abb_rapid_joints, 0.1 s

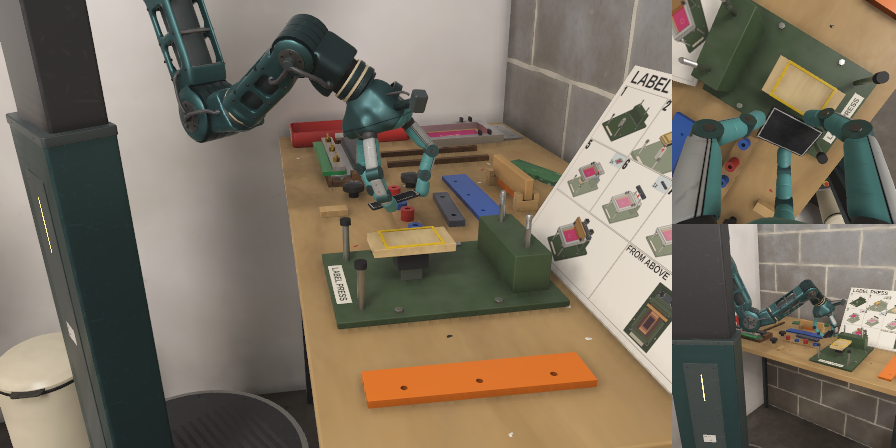R joints 84 15 110 33 -80 130, 198 -458 114, 8 -30 -95, -85 48 -22, 52, tips 0 -34 152, 30 17 152, -30 17 152. Torso joints 735. Base. Camera -360 -1042 412, 56 73 -39, 78 -62 -4
MoveAbsJ [83.6,14.7,109.8,33.4,-80.3,130.4], vmax, fine, tool0;
g_MoveTo 52.1;
Set_thumb [0.0,-33.5,152.0];
Set_index [30.3,17.5,152.5];
Set_middle [-29.9,17.3,152.5];
Set_torso [734.7];
Set_base [0.0,0.0,0.0];

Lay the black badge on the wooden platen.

MoveAbsJ [85.0,26.6,92.9,32.3,-85.0,131.4], vmax, fine, tool0;
g_MoveTo 37.3;
Set_thumb [0.0,-29.4,150.9];
Set_index [22.3,14.5,150.5];
Set_middle [-20.9,14.3,150.5];
